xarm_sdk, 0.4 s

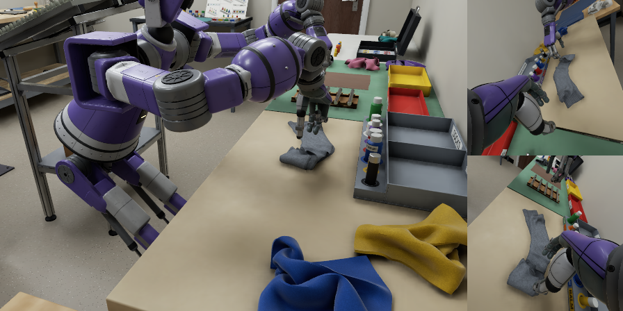R 545 -58 85, -4 -14 -99, 29 94 -15, 59, tips 15 10 124, 24 84 125, 7 84 125, -10 40 66. L 505 278 153, 0 0 -100, -57 82 0, 42, tips 15 -18 124, 24 -75 125, 6 -76 125, -10 -40 66. Base. Camera 665 -950 455, -30 84 -45, 94 33 0
right.set_servo_cartesian([544.9, -57.8, 85.5, -171.4, 0.1, 162.7])
right.set_gripper_position(525)
right.move_thumb(14.7, 9.7, 124.3)
right.move_index(23.9, 83.8, 125.0)
right.move_middle(6.5, 84.2, 125.4)
right.move_ring(-9.9, 39.9, 65.6)
left.set_servo_cartesian([505.1, 278.3, 152.7, 179.8, 0.1, -145.1])
left.set_gripper_position(373)
left.move_thumb(15.2, -18.3, 124.1)
left.move_index(23.5, -75.2, 125.1)
left.move_middle(6.5, -75.7, 125.1)
left.move_ring(-9.8, -40.2, 66.0)
base.move(0.0, 0.0, 0.0)

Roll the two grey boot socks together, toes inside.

right.set_servo_cartesian([541.6, -68.9, 91.2, -179.5, -0.2, 162.7])
right.set_gripper_position(527)
right.move_thumb(14.8, 9.6, 124.3)
right.move_index(23.8, 83.9, 125.0)
right.move_middle(6.5, 84.3, 125.5)
right.move_ring(-9.9, 39.8, 65.4)
left.set_servo_cartesian([505.2, 278.4, 152.4, 179.8, 0.1, -145.1])
left.set_gripper_position(375)
left.move_thumb(15.1, -17.6, 124.1)
left.move_middle(6.5, -75.6, 125.1)
left.move_ring(-9.9, -40.5, 65.6)
